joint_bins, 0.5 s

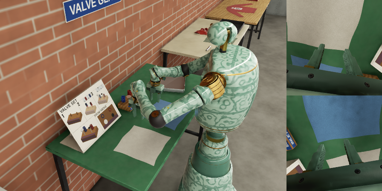R joints 56 4 -60 89 103 -141 38, 434 5 153, 0 0 -100, -99 13 0, 44. L joints 60 41 -63 100 108 -121 -5, 463 220 153, -2 0 -100, 99 -13 -2, 45. Torso joints 406. Base. Camera -69 1419 1151, 32 -78 -54, -92 -38 0

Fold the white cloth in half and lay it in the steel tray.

128 128 128 128 128 128 128 102 128 128 128 128 128 128 128 103 128 109 204 138
